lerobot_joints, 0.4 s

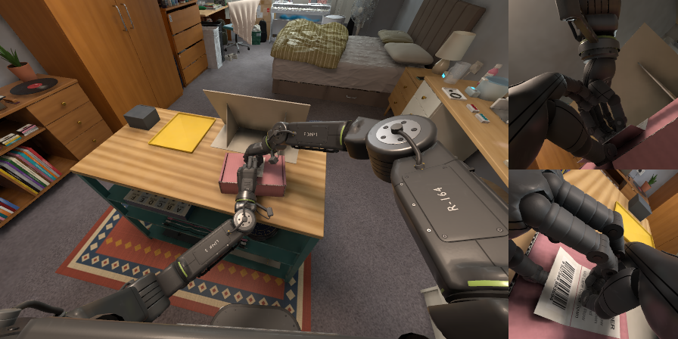R joints 90 10 -123 61 -42 30 135, 592 32 884, 1 2 -100, 36 93 2, 9, tips 14 33 101, 17 53 104, 3 56 103, -10 60 102, -23 62 92. L joints 13 12 -48 94 -85 -47 96, 554 33 912, 91 -1 -42, -42 0 -91, 54, tips 13 -5 104, 19 -72 105, 5 -72 105, -8 -33 55, -18 -33 49. Torso joints 735. Base. Camera 115 9 1405, 66 3 -75, 5 -100 0
{"right_j1.pos": 90.4, "right_j2.pos": 9.9, "right_j3.pos": -123.1, "right_j4.pos": 60.6, "right_j5.pos": -41.8, "right_j6.pos": 29.5, "right_j7.pos": 135.1, "right_grip.pos": 11, "right_thumb_x.pos": 13.8, "right_thumb_y.pos": 33.2, "right_thumb_z.pos": 101.2, "right_index_x.pos": 17.2, "right_index_y.pos": 53.0, "right_index_z.pos": 103.6, "right_middle_x.pos": 3.0, "right_middle_y.pos": 56.1, "right_middle_z.pos": 103.4, "right_ring_x.pos": -10.1, "right_ring_y.pos": 60.1, "right_ring_z.pos": 102.3, "right_little_x.pos": -23.4, "right_little_y.pos": 62.4, "right_little_z.pos": 91.8, "left_j1.pos": 13.1, "left_j2.pos": 12.3, "left_j3.pos": -47.7, "left_j4.pos": 93.7, "left_j5.pos": -85.0, "left_j6.pos": -46.8, "left_j7.pos": 96.4, "left_grip.pos": 67, "left_thumb_x.pos": 12.6, "left_thumb_y.pos": -5.5, "left_thumb_z.pos": 104.3, "left_index_x.pos": 19.3, "left_index_y.pos": -71.6, "left_index_z.pos": 105.3, "left_middle_x.pos": 5.2, "left_middle_y.pos": -72.2, "left_middle_z.pos": 105.3, "left_ring_x.pos": -8.4, "left_ring_y.pos": -33.4, "left_ring_z.pos": 55.1, "left_little_x.pos": -18.4, "left_little_y.pos": -33.0, "left_little_z.pos": 48.8, "t1.pos": 735.3, "forward.pos": 0.0, "left.pos": 0.0, "turn_left.pos": 0.0}

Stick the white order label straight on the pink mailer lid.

{"right_j1.pos": 89.8, "right_j2.pos": 9.7, "right_j3.pos": -123.1, "right_j4.pos": 59.8, "right_j5.pos": -41.8, "right_j6.pos": 30.0, "right_j7.pos": 134.8, "right_grip.pos": 53, "right_thumb_x.pos": 12.3, "right_thumb_y.pos": 7.8, "right_thumb_z.pos": 104.9, "right_index_x.pos": 18.3, "right_index_y.pos": 64.2, "right_index_z.pos": 105.7, "right_middle_x.pos": 4.1, "right_middle_y.pos": 62.3, "right_middle_z.pos": 106.5, "right_ring_x.pos": -10.1, "right_ring_y.pos": 60.6, "right_ring_z.pos": 102.3, "right_little_x.pos": -23.4, "right_little_y.pos": 62.2, "right_little_z.pos": 91.8, "left_j1.pos": 13.4, "left_j2.pos": 11.9, "left_j3.pos": -48.0, "left_j4.pos": 92.4, "left_j5.pos": -85.8, "left_j6.pos": -47.0, "left_j7.pos": 97.6, "left_grip.pos": 85, "left_thumb_x.pos": 19.6, "left_thumb_y.pos": 7.7, "left_thumb_z.pos": 100.9, "left_index_x.pos": 19.9, "left_index_y.pos": -72.2, "left_index_z.pos": 105.3, "left_middle_x.pos": 5.1, "left_middle_y.pos": -72.2, "left_middle_z.pos": 105.2, "left_ring_x.pos": -8.5, "left_ring_y.pos": -33.5, "left_ring_z.pos": 54.6, "left_little_x.pos": -17.8, "left_little_y.pos": -33.0, "left_little_z.pos": 49.7, "t1.pos": 734.5, "forward.pos": 0.0, "left.pos": 0.0, "turn_left.pos": 0.0}
